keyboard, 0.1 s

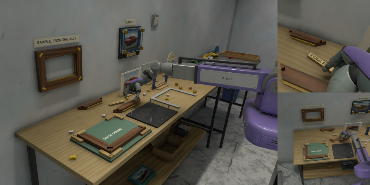R -15 521 1223, -22 88 -42, -82 6 57, 27, tips 15 16 122, 15 79 123, 6 36 87, -9 32 78, -18 32 70. Base. Camera 578, 2 37 93, 100 -6 0

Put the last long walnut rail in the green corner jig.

> f2 x1
